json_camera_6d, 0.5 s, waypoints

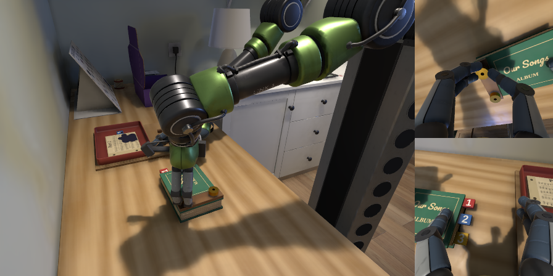R -108 48 691, -69 71 -16, -61 -46 65, 120, tips 0 -70 145, 12 68 147, -12 68 147. L -49 127 533, -3 91 40, 5 -40 91, 11, tips 0 15 143, 12 -11 144, -12 -16 146. Base. Camera 423, 2 -88 -47
{"right": {"position": [-0.108, 0.048, 0.691], "rotation": [-0.384, -0.542, -0.747, -0.613, -0.456, 0.646], "gripper": 0.120, "thumb": [0.000, -0.070, 0.145], "index": [0.012, 0.068, 0.147], "middle": [-0.012, 0.068, 0.147]}, "left": {"position": [-0.049, 0.127, 0.533], "rotation": [-0.998, -0.052, 0.037, 0.054, -0.400, 0.915], "gripper": 0.011, "thumb": [0.000, 0.015, 0.143], "index": [0.012, -0.011, 0.144], "middle": [-0.012, -0.016, 0.146]}, "base": [0.000, 0.000, 0.000]}

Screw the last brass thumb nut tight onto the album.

{"right": {"position": [-0.105, 0.056, 0.697], "rotation": [-0.375, -0.512, -0.773, -0.599, -0.502, 0.623], "gripper": 0.105, "thumb": [0.000, -0.065, 0.147], "index": [0.012, 0.068, 0.146], "middle": [-0.012, 0.068, 0.146]}, "left": {"position": [-0.045, 0.128, 0.531], "rotation": [-0.290, -0.458, 0.841, 0.953, -0.056, 0.298], "gripper": 0.000, "thumb": [0.000, -0.009, 0.132], "index": [0.012, 0.001, 0.139], "middle": [-0.012, 0.003, 0.138]}, "base": [0.000, 0.000, 0.000]}
